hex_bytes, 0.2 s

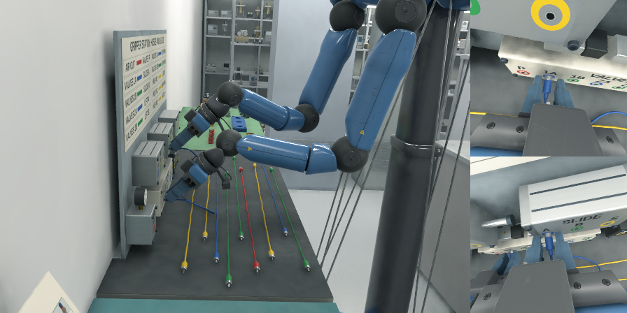R -162 342 1222, -70 71 -3, -4 0 100, 23. L -157 457 1101, -70 71 -2, -3 0 100, 23. Base. Camera 529, 1 29 96, 100 -5 0

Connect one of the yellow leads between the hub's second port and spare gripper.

7F381678C800800800C1D7FE7EC785800800800C1C800800800
